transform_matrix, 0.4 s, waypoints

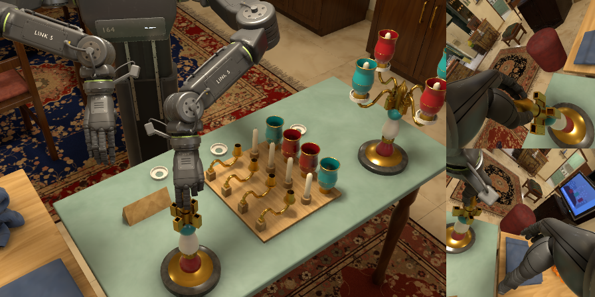R 574 -27 369, 0 0 -100, 100 0 0, 81, tips 13 -10 103, 18 89 104, 3 90 105, -11 90 102, -24 88 86. L 671 125 283, 0 1 -100, -100 1 0, 23, tips 13 -21 104, 20 -56 105, 5 -57 105, -9 -36 47, -18 -36 42. Base. Camera 1412 151 1090, -74 6 -67, 9 100 -1
right matrix: 0.000 1.000 -0.002 0.574 1.000 0.000 -0.001 -0.027 -0.001 -0.002 -1.000 0.369; gripper: 0.081; thumb: 0.013 -0.010 0.103; index: 0.018 0.089 0.104; middle: 0.003 0.090 0.105; ring: -0.011 0.090 0.102; little: -0.024 0.088 0.086
left matrix: -0.012 -1.000 -0.001 0.671 -1.000 0.012 0.006 0.125 -0.006 0.001 -1.000 0.283; gripper: 0.023; thumb: 0.013 -0.021 0.104; index: 0.020 -0.056 0.105; middle: 0.005 -0.057 0.105; ring: -0.009 -0.036 0.047; little: -0.018 -0.036 0.042
base: 0.000 0.000 0.000

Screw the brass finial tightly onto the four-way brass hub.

right matrix: 0.000 1.000 -0.003 0.575 1.000 0.000 -0.002 -0.026 -0.002 -0.003 -1.000 0.368
left matrix: -0.767 -0.641 -0.001 0.671 -0.641 0.767 -0.001 0.128 0.001 0.000 -1.000 0.278; gripper: 0.008; thumb: 0.013 -0.040 0.098; index: 0.019 -0.047 0.102; middle: 0.005 -0.048 0.102; ring: -0.009 -0.036 0.046
